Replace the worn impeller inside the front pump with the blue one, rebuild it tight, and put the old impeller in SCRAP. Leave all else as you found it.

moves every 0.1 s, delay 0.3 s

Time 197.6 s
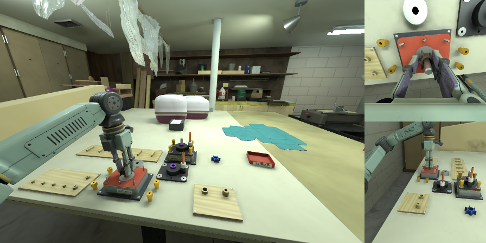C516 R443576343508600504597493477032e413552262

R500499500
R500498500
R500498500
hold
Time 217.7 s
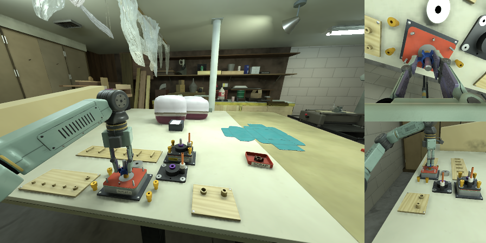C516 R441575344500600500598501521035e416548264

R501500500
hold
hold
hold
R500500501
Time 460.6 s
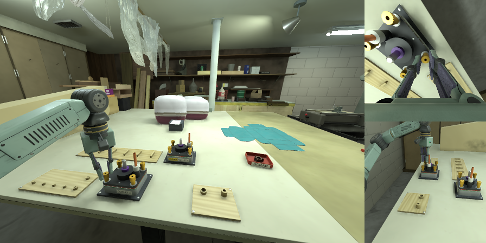C516 R429574337499600500422500438018e413549255

R501500500500530500500e498506504
R500500500499519500500
hold
hold
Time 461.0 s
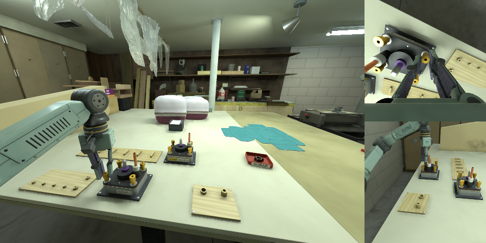C516 R429574337499600500402499480018e411554258

hold
R500500500500501500510
R500500500500500500506
hold
hold
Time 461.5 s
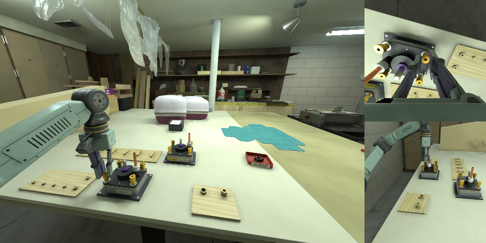C516 R429574337499600500400499491017e411554259

hold
hold
R500491500e504492498
R500482499e508483497
R503479495e508482494
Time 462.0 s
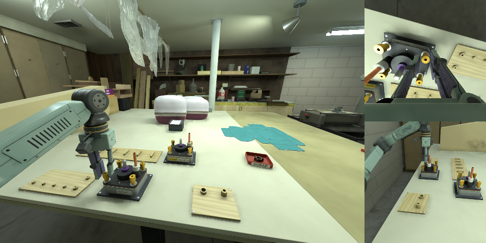C516 R429574337499600500400499491023e411554259

R508482490500500500540e507484491
R516487481500501500540e503489483
R524492471500500500540e500493477
R529493464500500500539e499495474
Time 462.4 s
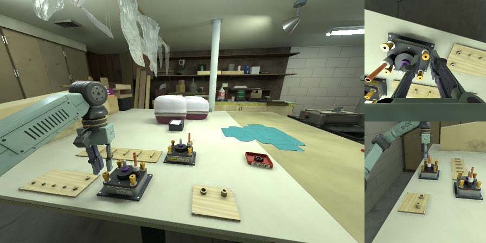C516 R429568336499600500400499491023e413549257

R529494464e500496475
R523495471e500496481
R515497481e500498488
R508499491
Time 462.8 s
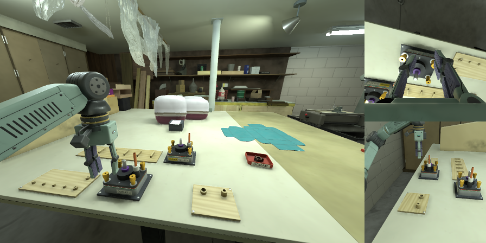C516 R439564324499600500400499491047e414545248

hold
R500500500
hold
hold
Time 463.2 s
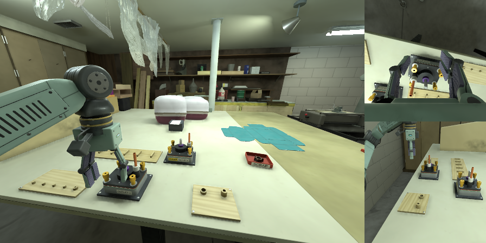C516 R446562315499600500400499492070e414544242

hold
hold
hold
hold
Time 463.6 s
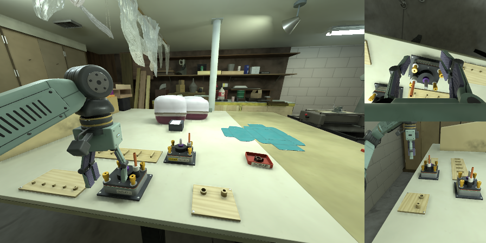C516 R446562315499600500400499492070e414544242

hold
hold
hold
hold
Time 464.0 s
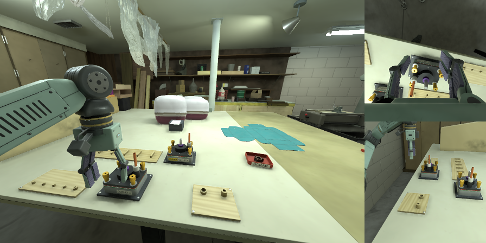C516 R446562315499600500400499492070e414544243

done
